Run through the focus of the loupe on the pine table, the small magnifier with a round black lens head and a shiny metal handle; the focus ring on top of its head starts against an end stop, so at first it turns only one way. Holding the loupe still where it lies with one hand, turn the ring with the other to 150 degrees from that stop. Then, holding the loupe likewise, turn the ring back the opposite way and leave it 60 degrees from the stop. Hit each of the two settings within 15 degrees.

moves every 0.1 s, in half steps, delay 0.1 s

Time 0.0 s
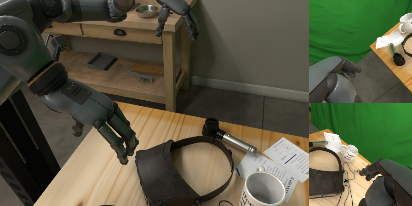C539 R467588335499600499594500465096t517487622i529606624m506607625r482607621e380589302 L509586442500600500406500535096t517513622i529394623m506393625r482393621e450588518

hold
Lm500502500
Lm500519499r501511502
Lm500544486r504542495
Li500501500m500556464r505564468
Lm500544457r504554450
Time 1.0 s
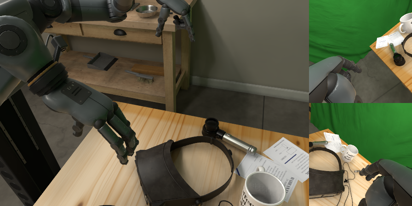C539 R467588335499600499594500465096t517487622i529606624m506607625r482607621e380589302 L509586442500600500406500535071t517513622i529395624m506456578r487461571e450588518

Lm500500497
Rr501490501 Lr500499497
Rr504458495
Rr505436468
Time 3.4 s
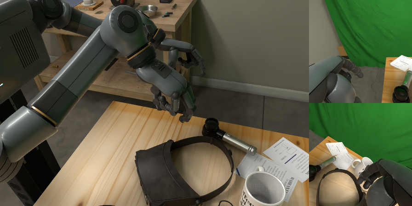C539 R505600368499600499584501446051t517513624i527581625m506581624r487540566e418586329 L518611416529587461406517469047t517497624i527411625m506456575r487460567e446612502

R553518549501508497500 L507542467478474492500
R552520547501508497500 L508544471480476494500
R552524547502508499500 L506546472480474494500e487528468
R548532545500510500500 L507548474480474491500
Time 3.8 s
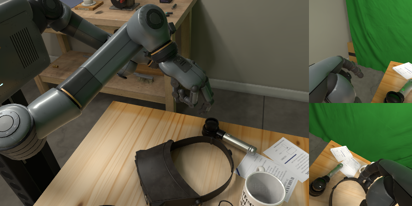C539 R517604379499600500580501440055t517511624i527582624m506583624r487540567e426584343 L520621409541579454415514449047t517497624i527411625m506456575r487460567e443620494

R543542541499510498500 L507548474480474491500
R540550536501508497500 L505550475480474494500
R538554533502508499500e513496556 L505550475480474494500
R530550528502508499500e511494550 L504542476481478493500
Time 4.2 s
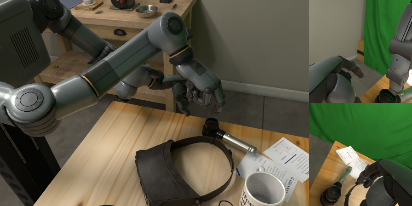C539 R526615387499600500576500435055t517511624i527583624m506583624r487540567e430582356 L522631403554569452428509431047t517497624i527411625m506456575r487460567e438626486

R524542523502506499500 L502532482487482494500
R513526513500504500500 L502520489492490495500
R503510505 L501508494496496498500
hold
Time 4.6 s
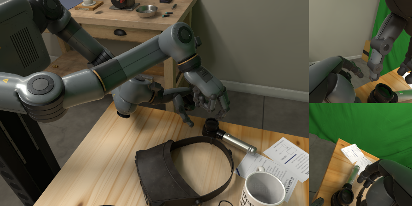C539 R530621390499600500573500432055t517511624i527583624m506583624r487540567e431582363 L523636400561564452435506424047t517497624i527411625m506456575r487460567e437628481

hold
L500500500
L507506496
L512514490
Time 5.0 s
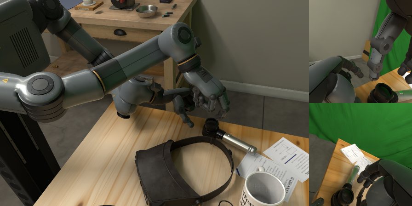C539 R530621390500600500573500432055t517511624i527583624m506583624r487540567e431582363 L523636400561564453435506424047t517497624i527411625m506456575r487460567e437628481

L517520482500502500500
L521522477
L522518479
L517512482t500499500i500501500e515490483
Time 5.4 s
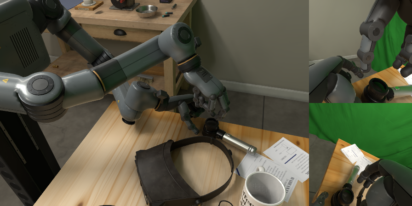C539 R530621390500600500574500432055t517511624i527583624m506583624r487540567e431582363 L528641395560564452434506425047t517497624i527411625m506456575r487460567e439627476

R500500500 L512506485t500497500i500505500m500500499
L508502490t500499500i500501500
L504502495
hold
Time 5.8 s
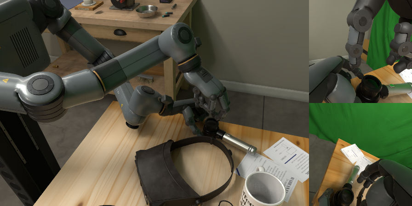C539 R530621390500600500574500432055t517511624i527583624m506583624r487540567e431582363 L529642393560564452434506425044t517495624i527413625m506456574r487460567e441626474

Lm500500501
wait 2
L500502500
L500506500
L498508501
L498506501
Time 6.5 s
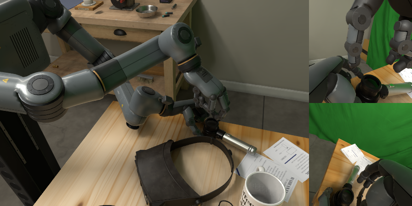C539 R530621390500600500574500432055t517511624i527583624m506583624r487540567e431582363 L530643393560564452434506425045t517496624i527412625m506456575r487460567e440626474

L500500500t499500500
hold
Lt498500500
hold
hold
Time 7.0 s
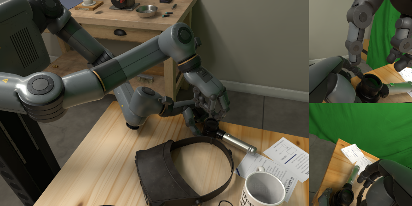C539 R530621390500600500574500432055t517511624i527583624m506583624r487540567e431582363 L529643393560564452434506425045t517495624i527412625m506456575r487460567e440626474

hold
L500498500i500503500
Lt499497500i499506501
Li499506500
Li500505500
Lt500497500i500504500
Li499505500
